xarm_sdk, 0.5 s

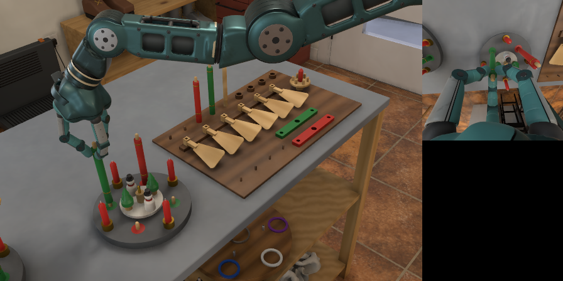R 407 560 175, 2 -1 -100, -34 -94 0, 9, tips 0 -13 152, 12 7 152, -10 6 152. Base. Camera -298 685 690, 70 -38 -60, -51 -86 -5
arm.set_servo_cartesian([407.5, 559.9, 175.4, -179.9, -1.3, -20.1])
arm.set_gripper_position(52)
arm.move_thumb(0.0, -12.9, 151.6)
arm.move_index(11.8, 6.8, 151.7)
arm.move_middle(-10.3, 6.0, 151.6)
base.move(0.0, 0.0, 0.0)

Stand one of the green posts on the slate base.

arm.set_servo_cartesian([406.8, 558.2, 152.2, -180.9, -1.1, -20.1])
arm.set_gripper_position(108)
arm.move_thumb(0.0, 10.1, 137.6)
arm.move_index(-19.3, -10.2, 126.6)
arm.move_middle(19.6, -9.0, 127.7)
